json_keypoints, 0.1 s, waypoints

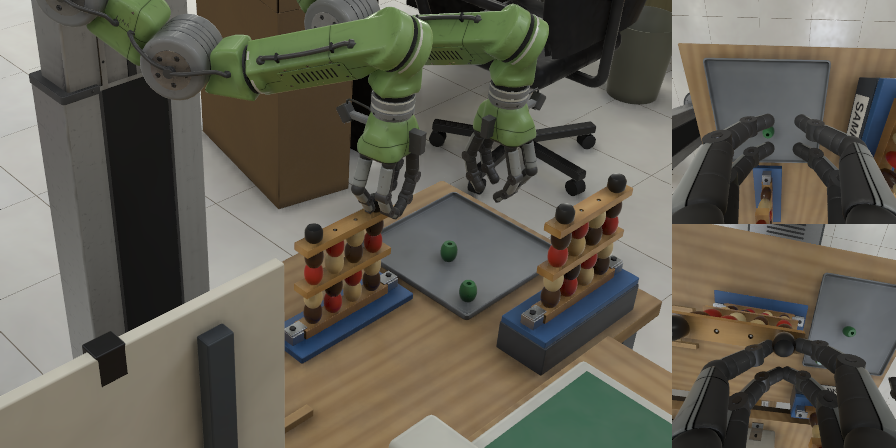R 489 66 189, 0 0 -100, -19 98 0, 19, tips 17 -17 145, 18 18 145, -18 3 146, -18 -6 145. L 510 293 139, 0 0 -100, 100 1 0, 22, tips 19 19 147, 18 -19 146, -18 -19 147, -18 19 146. Base. Camera 1361 -853 1019, -60 57 -57, 67 74 3
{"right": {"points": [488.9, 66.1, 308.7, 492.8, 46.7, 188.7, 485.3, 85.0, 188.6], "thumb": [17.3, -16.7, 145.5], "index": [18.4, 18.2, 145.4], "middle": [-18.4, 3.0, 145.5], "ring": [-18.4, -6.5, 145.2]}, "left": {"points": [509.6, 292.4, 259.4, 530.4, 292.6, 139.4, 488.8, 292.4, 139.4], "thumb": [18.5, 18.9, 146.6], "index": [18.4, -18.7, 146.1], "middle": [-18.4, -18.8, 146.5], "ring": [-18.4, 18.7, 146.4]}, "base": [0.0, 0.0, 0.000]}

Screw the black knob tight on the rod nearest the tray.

{"right": {"points": [489.8, 60.5, 308.8, 487.7, 48.2, 188.9, 492.0, 71.8, 188.8], "thumb": [18.4, 7.0, 133.3], "index": [18.4, -15.4, 127.1], "middle": [-18.4, -29.5, 121.5], "ring": [-18.4, 26.6, 123.1]}, "left": {"points": [509.3, 292.7, 258.5, 529.9, 292.6, 138.5, 488.5, 292.1, 138.5], "thumb": [18.6, 18.3, 146.6], "index": [18.4, -17.9, 146.3], "middle": [-18.4, -18.0, 146.8], "ring": [-18.4, 18.0, 146.4]}, "base": [-0.4, 0.3, 0.000]}
